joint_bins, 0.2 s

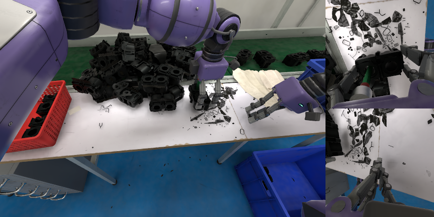R joints -28 100 42 105 126 -55 17, 478 -388 48, 14 46 -88, -24 -84 -48, 1. L joints 138 23 -99 76 -71 73 -11, 573 -195 83, 0 0 -100, -100 -4 0, 115. Torso joints 303. Camera 212 -7 461, 62 -6 -78, -10 -100 0

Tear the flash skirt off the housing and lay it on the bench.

127 137 120 123 128 134 123 0 124 125 126 117 127 128 128 179 128
